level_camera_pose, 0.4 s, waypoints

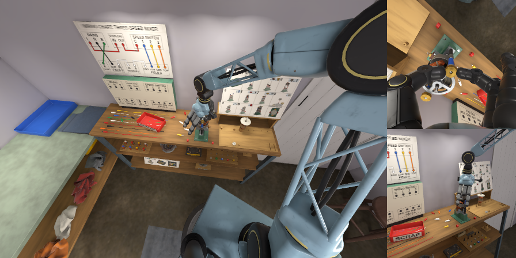R 52 617 496, -1 100 -1, -87 -1 -49, 18, tips 0 -23 157, 30 103 173, 0 19 159, -30 103 173. Camera 805, 0 81 58, 100 0 0
R513654374499600499413499451018t500500500i500500500m500500500r500500500

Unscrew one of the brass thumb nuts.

R513655374500600499430499429017t500501500i500506496m500499500r500505496
